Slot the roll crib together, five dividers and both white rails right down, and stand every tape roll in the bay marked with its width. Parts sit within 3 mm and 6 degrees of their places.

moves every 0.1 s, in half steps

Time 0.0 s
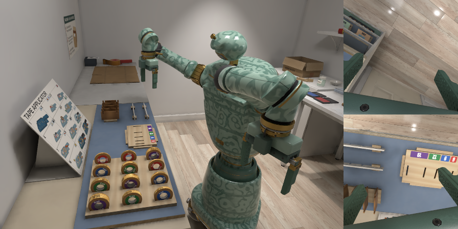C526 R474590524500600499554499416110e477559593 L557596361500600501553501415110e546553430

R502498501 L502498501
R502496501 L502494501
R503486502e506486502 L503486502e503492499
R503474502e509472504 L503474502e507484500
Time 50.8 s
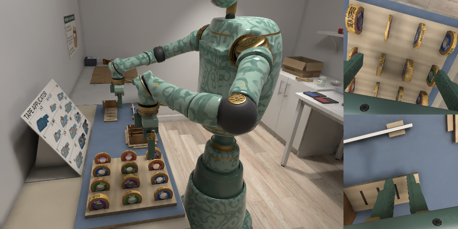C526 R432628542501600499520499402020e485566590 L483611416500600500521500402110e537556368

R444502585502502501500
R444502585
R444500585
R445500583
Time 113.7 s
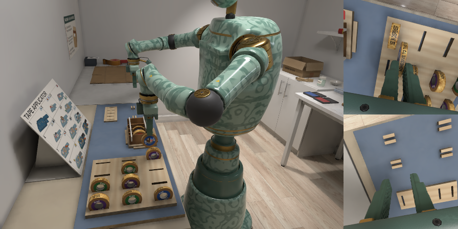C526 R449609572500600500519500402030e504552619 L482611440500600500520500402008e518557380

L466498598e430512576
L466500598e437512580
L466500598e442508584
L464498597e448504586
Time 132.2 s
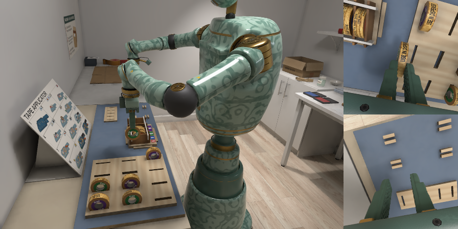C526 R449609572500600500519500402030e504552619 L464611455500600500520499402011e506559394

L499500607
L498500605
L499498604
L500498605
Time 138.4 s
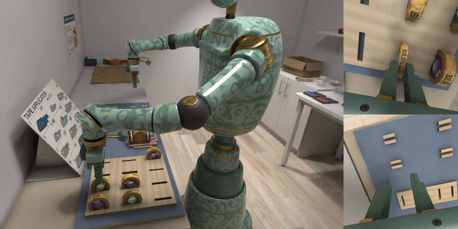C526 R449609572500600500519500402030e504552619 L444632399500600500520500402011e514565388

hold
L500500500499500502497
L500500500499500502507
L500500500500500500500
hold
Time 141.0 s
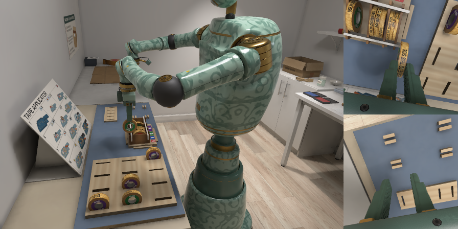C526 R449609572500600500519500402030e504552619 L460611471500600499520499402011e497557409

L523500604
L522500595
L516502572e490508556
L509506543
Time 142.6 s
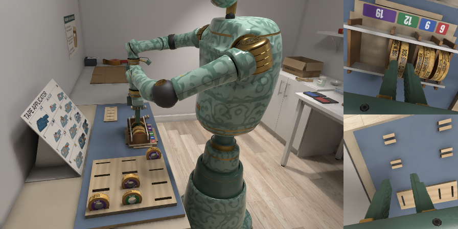C526 R449609572500600500519500402030e504552619 L465627493501600501520501402011e496567427

L500510500
hold
hold
hold
L502500501500500500510
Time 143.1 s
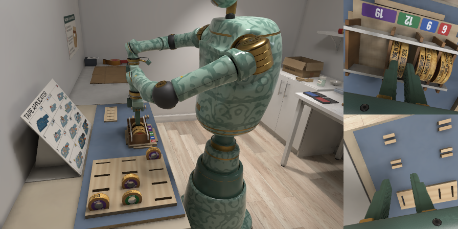C526 R449609572500600500519500402030e504552619 L464628493501600501520501402011e496568428

L502500501500500500505
hold
hold
L501490491500500500510
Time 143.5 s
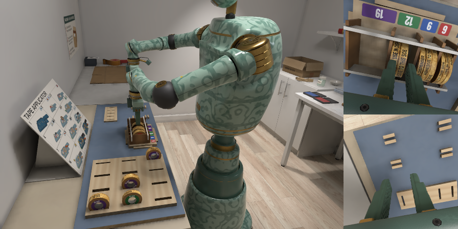C526 R449609572500600500519500402030e504552619 L464628494501600501520501402016e496568428

L503476475
L504474449
L507488420
L508498401
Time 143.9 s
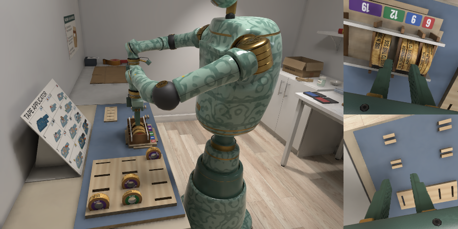C526 R449609572500600500519500402030e504552619 L465624486500600501520501402026e497565418

L510502395e534504412
L510500395e538504417
L510500395e543498420
L510502395498500499500e545494424
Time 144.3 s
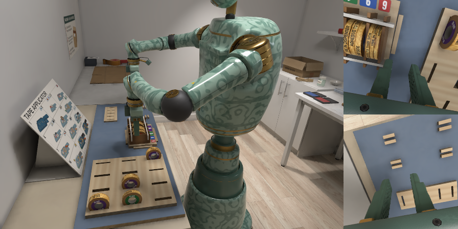C526 R449609572500600500519500402030e504552619 L467625461500600501520501402026e506566399

L510502395e549492429
L510502395e551492433
L509500396
L509500396
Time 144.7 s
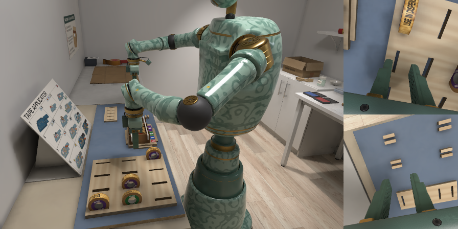C526 R449609572500600500519500402030e504552619 L468625438500600501520501402026e517564384

L509500396
L509502396
L509500396
L508502394
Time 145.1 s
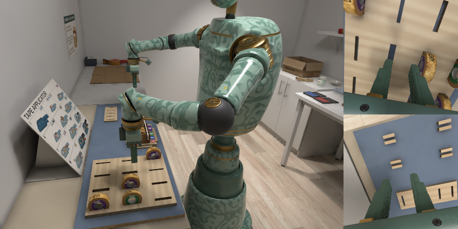C526 R449609572500600500519500402030e504552619 L470626416500600501519501402026e528561374

L510508395
L509512399
L507512402
L508510418
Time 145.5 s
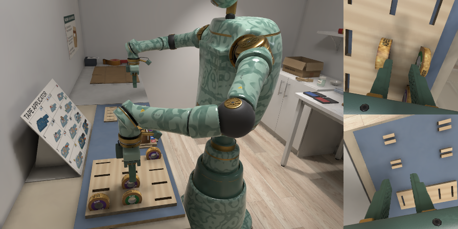C526 R450609572500600500519500402030e504552619 L471628394501600501519501402026e538559368

L505506443
L503504468
hold
hold
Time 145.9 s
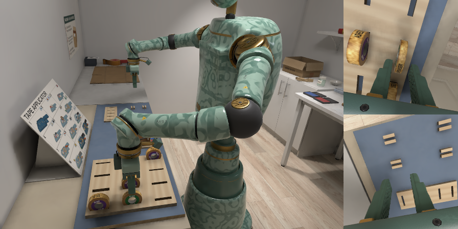C526 R449609572500600500519500402030e504552619 L472629386500600501520501402026e540558367

hold
L502508501
L502516501497502501500
L500516500
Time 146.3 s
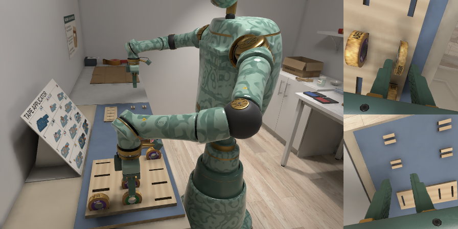C526 R449609572500600500519500402030e504552619 L472630386500600500519500402026e540559367

L500512500500500500500
hold
hold
hold
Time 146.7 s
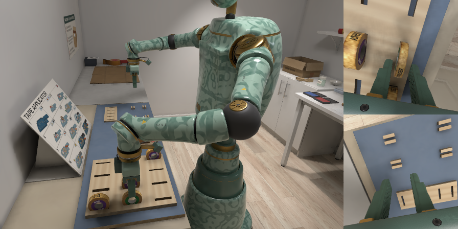C526 R449609572500600500519500402030e504552619 L472632386500600500519500402026e540559368

L500498500500500500483
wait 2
L502500501
L502500501500500500497
L502500501500500500506
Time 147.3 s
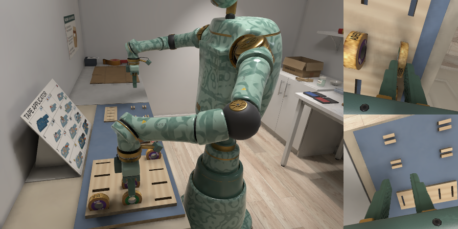C526 R449609572500600500519500402030e504552619 L472632386500600500519500402011e540559368

hold
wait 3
L501474498
L502444501
L499420504
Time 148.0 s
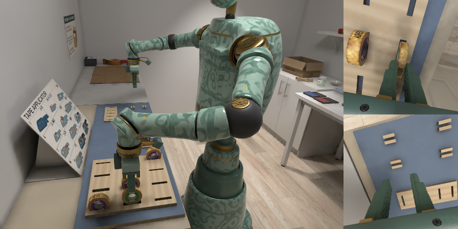C526 R449609572500600500519500402030e504552619 L472627386500600500519500402011e540557367

L500414514
L498428542
L495452574
L492476596
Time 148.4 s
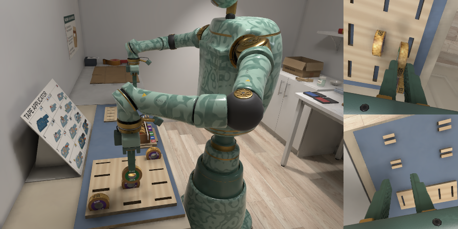C526 R450609572500600500519500402030e504552619 L471612394500600499519499402011e538552366

L491492604
L492498606
L495500606
L492500606
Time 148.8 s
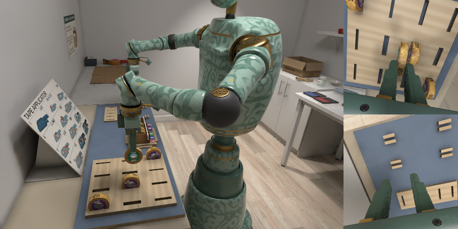C526 R449609572500600500519500402030e504552619 L470611417500600499519499402011e527554372

L492500606
L494498608
L495498606
L493498605
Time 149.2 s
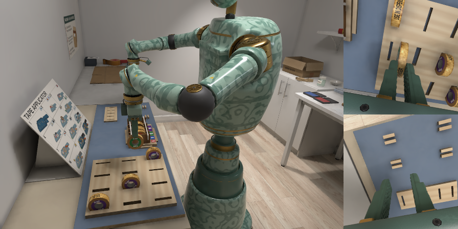C526 R449609572500600500519500402030e504552619 L468611439501600499519499402011e514555383

L492500606
L494500608e447508573
L495498606e452508576
L494498608502498501500e455504583
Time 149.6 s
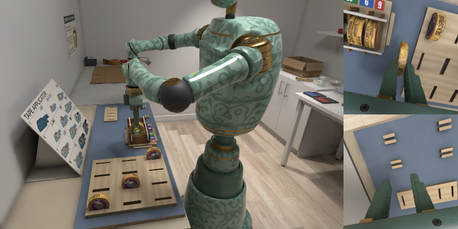C526 R449609572500600500519500402030e504552619 L467611462501600499519499402011e502556399

L492498606e458502585
L493500602e465500585
L494500593e473500581
L497502568e484502562
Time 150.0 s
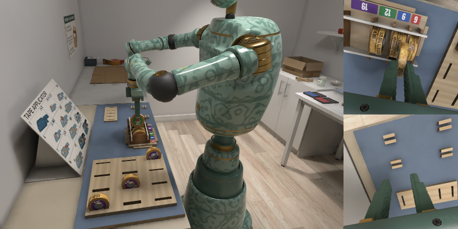C526 R449609572500600500519500402030e504552619 L466612484501600500520499402011e494556418

L499506540e493506539
L499504516
hold
hold
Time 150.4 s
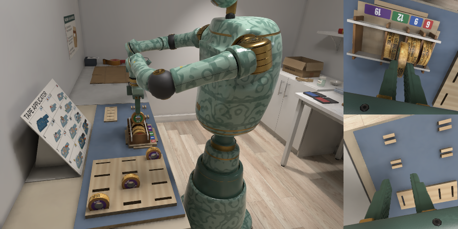C526 R449609572500600500519500402030e504552619 L465612490501600500520500402011e493557423

hold
L500510500
L502518501
L501518503499500502500
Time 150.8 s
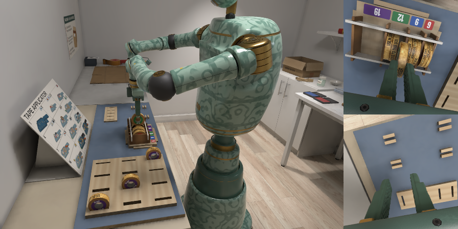C526 R449609572500600500519500402030e504552619 L465615490501600500520500402011e494558423

L499514504
L501512503
L500514500
L501526498
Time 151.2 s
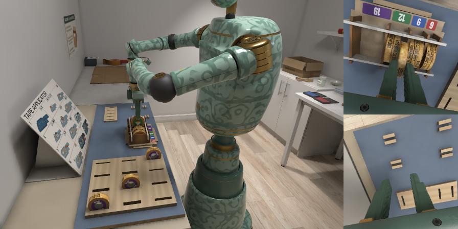C526 R449609572500600500519500402030e504552619 L465618490500600499520500402011e494560424

L503540499
L500542500
L500538500
L500526500
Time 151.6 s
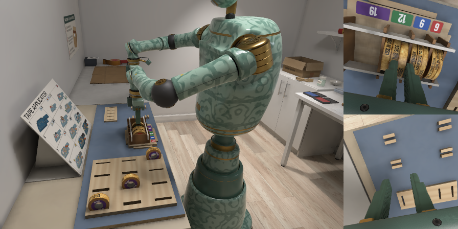C526 R449609572500600500519500402030e504552619 L465627491500600500520500402011e496565425

L503514499
L501504498
L500502500
L500500500
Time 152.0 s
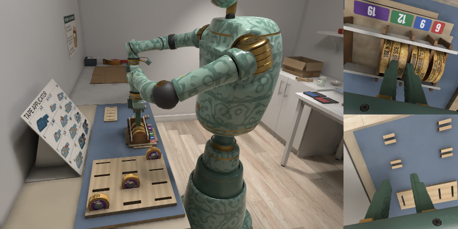C526 R449609572500600500519500402030e504552619 L465628490500600500520500402011e496567425

hold
L503498499500502500510
L502498501500502500504
L501496498500500500511
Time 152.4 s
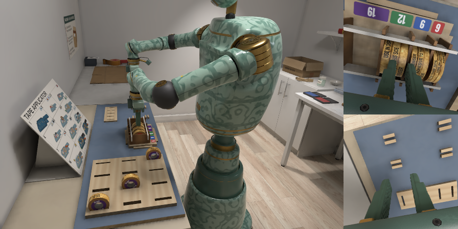C526 R449609572500600500519500402030e504552619 L465628491500600500519500402015e496567425

L506484487
L513474470
L527482443
L539496420e526504416
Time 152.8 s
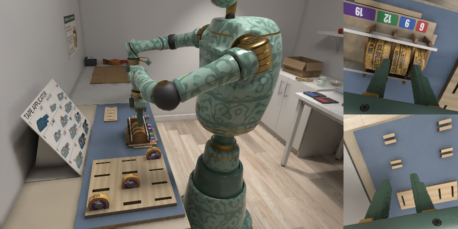C526 R449609572500600500519500402030e504552619 L469625482500600500519500402033e497565418

L544502409
L544504409
L544506409
L543508410
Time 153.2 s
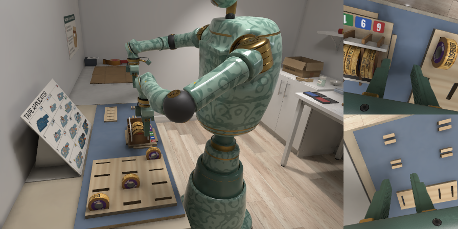C526 R449609572500600500519500402030e504552619 L478626462499600500519500402033e506565398

L542514412
L539516420
L529514440
L519510462
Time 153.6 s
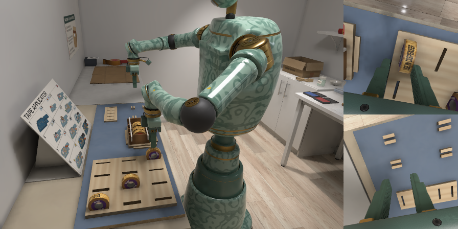C526 R450609572500600500519500402030e504552619 L485629447499600500519500402033e517565384

L508504481
L503500495
hold
hold
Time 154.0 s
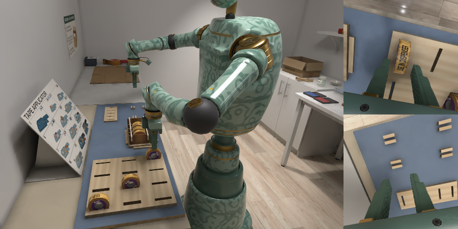C526 R449609572500600500519500402030e504552619 L485629446500600500519500402033e519565382

L500508500501500498500e506512502
L501516498
L501516498
L501512498
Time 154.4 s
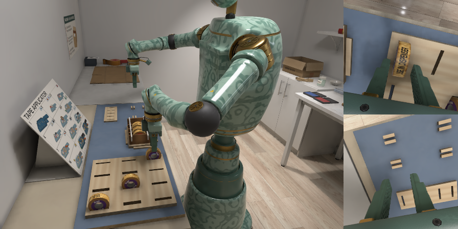C526 R449609572500600500519500402030e504552619 L485632446501600500519500402033e520567383

L500506500
hold
hold
L500500500500500500483
hold
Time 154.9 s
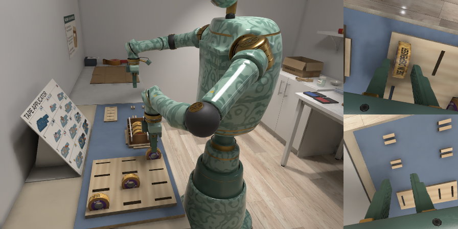C526 R449609572500600500519500402030e504552619 L485632446500600500519500402033e520567383

hold
hold
hold
L503498499500500500497
hold
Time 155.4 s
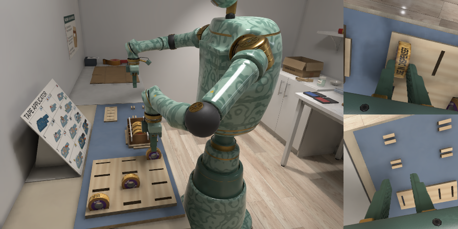C526 R449609572500600500519500402030e504552619 L486632446500600500519500402019e520567383

L500498500
hold
L500494500
L500470500
L501442503
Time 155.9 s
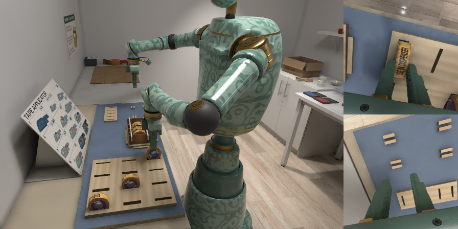C526 R449609572500600500519500402030e504552619 L485628446500600500519500402019e520566382

L498418506
L496410517
L483430546
L469460580
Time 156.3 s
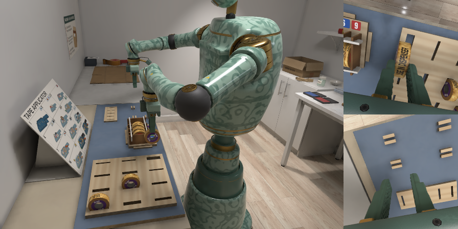C526 R450609572500600500519500402030e504552619 L483613453500600500519500402019e513556384

L462482600
L461494605502498501500
L459498605e446508596
L460498604e455510600
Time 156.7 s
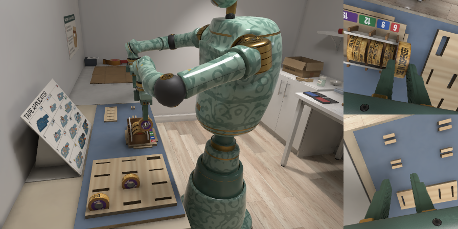C526 R450609572500600500519500402030e504552619 L474611475501600500520500402019e499555403

L460500606e461506605
L460500606e468502606
L460500606e476502608
L460498604e486502612
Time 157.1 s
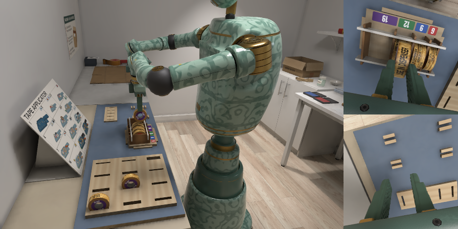C526 R449609572500600500519500402030e504552619 L466611498501600500520500402019e492556427

L466502591
L473510574
L482520544
L491526516
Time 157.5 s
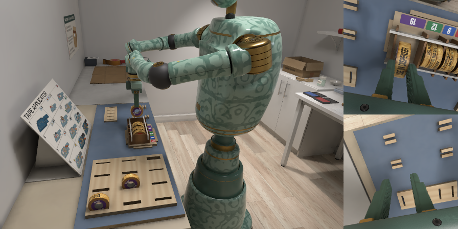C526 R449609572500600500519500402030e504552619 L461614511501600500520500402019e492556445

L499518502
L501506498
hold
hold
L500508500
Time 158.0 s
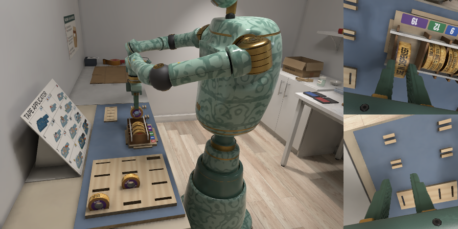C526 R449609572500600500519500402030e504552619 L461616511501600501520501402019e492558445

L500516500
L502522501
L500526500
L500540500
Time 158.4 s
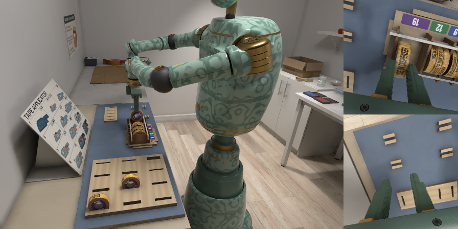C526 R449609572500600500519500402030e504552619 L461620511501600501520501402019e493561446

L500550500
L501540503
L501522503
L502510501
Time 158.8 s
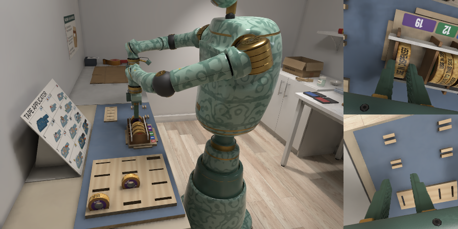C526 R449609572500600500519500402030e504552619 L461628511501600501520501402019e495565448

hold
hold
hold
L500500500500500500510
L500500500500500500504
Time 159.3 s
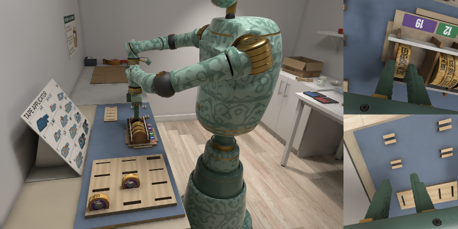C526 R449609572500600500519500402030e504552619 L461630512501600501520501402023e495565448

hold
hold
L502488494500500500510
L503470482
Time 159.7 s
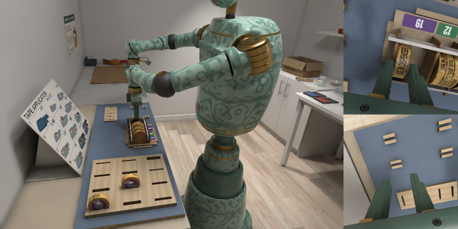C526 R449609572500600500519500402030e504552619 L461629511501600501520501402024e495565447

L505466457
L508482422
L508496401
L508502394498500499500
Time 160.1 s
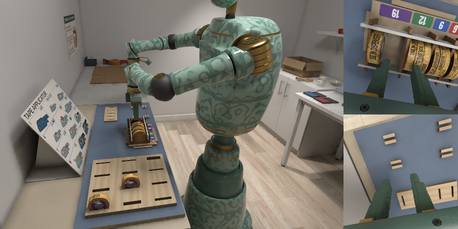C526 R449609572500600500519500402030e504552619 L462624497500600501520501402033e494564431

L509502392
L509502392
L509502392
L509502392
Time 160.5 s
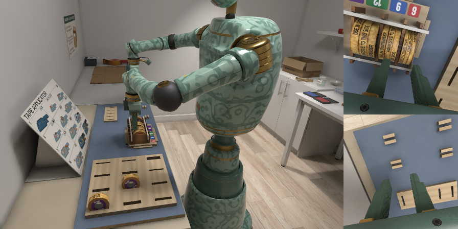C526 R449609572500600500519500402030e504552619 L463625474500600501520500402033e499563411

L510502395
L509502396e545502421
L510500395
L509500392
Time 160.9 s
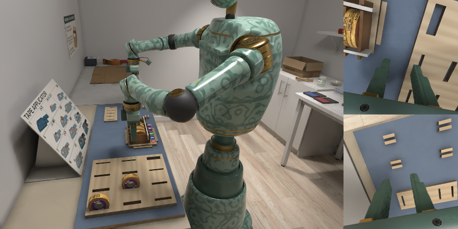C526 R449609572500600500519500402030e504552619 L465625452500600501520500402033e508563393

L508500394
L510502395
L510504395
L509508396
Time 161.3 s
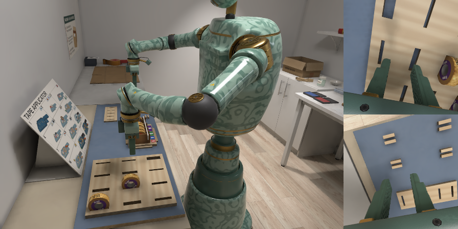C526 R449609572500600500519500402030e504552619 L466626429500600500520500402033e520561380

L509510396
L509512399
L507510417
L505508443
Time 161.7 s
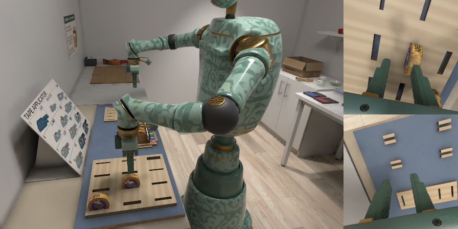C526 R450609572500600500519500402030e504552619 L468628408500600500520500402033e529559373

L503504468
L502500487499502502500
hold
hold
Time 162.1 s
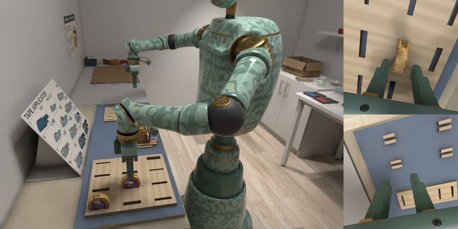C526 R449609572500600500519500402030e504552619 L468629404500600500519500402033e532559371

hold
L500508500
L502516501
L502518501501500498500
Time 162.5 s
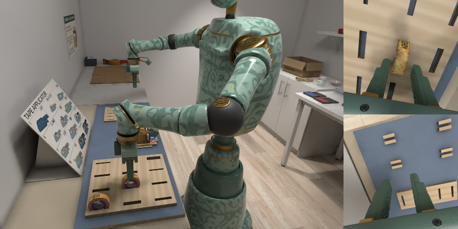C526 R449609572500600500519500402030e504552619 L468630404500600500519500402033e531560372

L502512501
L500506500
hold
hold
